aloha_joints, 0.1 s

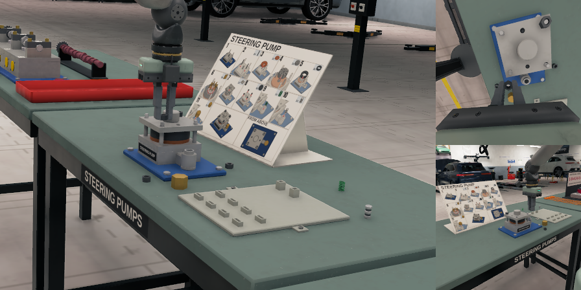R joints 15 20 14 109 -6 52 -80, 508 -23 125, 0 0 -100, 99 -13 0, 16. Torso joints 516. Base. Camera -182 -1392 460, 50 83 -25, 86 -50 7
[0.253, 0.354, 0.246, 1.898, -0.111, 0.906, -1.390, 0.14, 0.516, 0.000, 0.000, 0.000]

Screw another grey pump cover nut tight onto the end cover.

[0.234, 0.377, 0.274, 1.877, -0.131, 0.909, -1.448, 0.00, 0.516, 0.000, 0.000, 0.000]
